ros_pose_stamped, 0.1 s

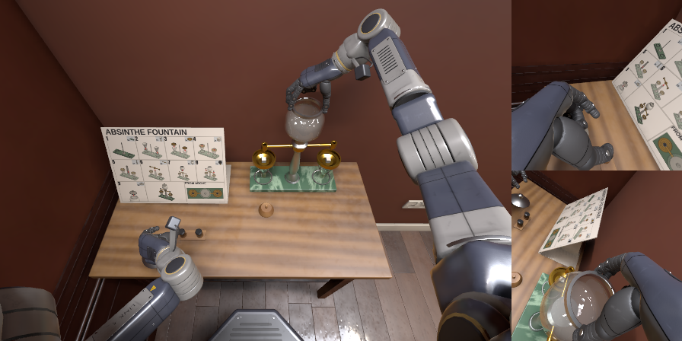R 660 -151 385, 0 1 -100, 18 98 1, 83, tips 17 -1 126, 24 97 126, 6 97 126, -10 41 58, -21 40 53. L 372 262 175, 71 0 -71, 0 -100 0, 26, tips 15 -18 124, 15 -75 126, 6 -44 74, -10 -40 66, -22 -39 60. Base. Head 0 54. Camera 106 -1 834, 59 0 -81, 0 -100 0
right_pose: {position: {x: 0.6596, y: -0.1509, z: 0.3855}, orientation: {x: -0.089, y: -0.996, z: -0.005, w: 0.002}}
right_gripper: {position: 0.0830}
right_thumb: {thumb_x: 0.0168, thumb_y: -0.0009, thumb_z: 0.1255}
right_index: {index_x: 0.0236, index_y: 0.0972, index_z: 0.1264}
right_middle: {middle_x: 0.0060, middle_y: 0.0970, middle_z: 0.1256}
right_ring: {ring_x: -0.0098, ring_y: 0.0407, ring_z: 0.0582}
right_little: {little_x: -0.0214, little_y: 0.0402, little_z: 0.0529}
left_pose: {position: {x: 0.3718, y: 0.2621, z: 0.1754}, orientation: {x: 0.924, y: 0.000, z: 0.382, w: 0.002}}
left_gripper: {position: 0.0261}
left_thumb: {thumb_x: 0.0154, thumb_y: -0.0182, thumb_z: 0.1241}
left_index: {index_x: 0.0151, index_y: -0.0749, index_z: 0.1257}
left_middle: {middle_x: 0.0062, middle_y: -0.0436, middle_z: 0.0743}
left_ring: {ring_x: -0.0100, ring_y: -0.0404, ring_z: 0.0658}
left_little: {little_x: -0.0215, little_y: -0.0390, little_z: 0.0595}
base: {forward: 0.0000, left: 0.0000, turn_left: 0.000}
head: {pan: 0.002, tilt: 0.941}

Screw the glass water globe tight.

right_pose: {position: {x: 0.6610, y: -0.1494, z: 0.3858}, orientation: {x: -0.120, y: -0.993, z: -0.006, w: 0.002}}
right_gripper: {position: 0.0680}
right_thumb: {thumb_x: 0.0157, thumb_y: 0.0178, thumb_z: 0.1265}
right_index: {index_x: 0.0226, index_y: 0.0909, index_z: 0.1275}
right_middle: {middle_x: 0.0060, middle_y: 0.0885, middle_z: 0.1257}
right_ring: {ring_x: -0.0099, ring_y: 0.0413, ring_z: 0.0572}
right_little: {little_x: -0.0213, little_y: 0.0409, little_z: 0.0516}
left_pose: {position: {x: 0.3722, y: 0.2626, z: 0.1751}, orientation: {x: 0.924, y: 0.000, z: 0.381, w: 0.002}}
left_gripper: {position: 0.0258}
left_thumb: {thumb_x: 0.0155, thumb_y: -0.0182, thumb_z: 0.1241}
left_index: {index_x: 0.0150, index_y: -0.0750, index_z: 0.1256}
left_middle: {middle_x: 0.0066, middle_y: -0.0438, middle_z: 0.0736}
left_ring: {ring_x: -0.0101, ring_y: -0.0404, ring_z: 0.0658}
left_little: {little_x: -0.0213, little_y: -0.0390, little_z: 0.0596}
head: {pan: 0.005, tilt: 0.941}
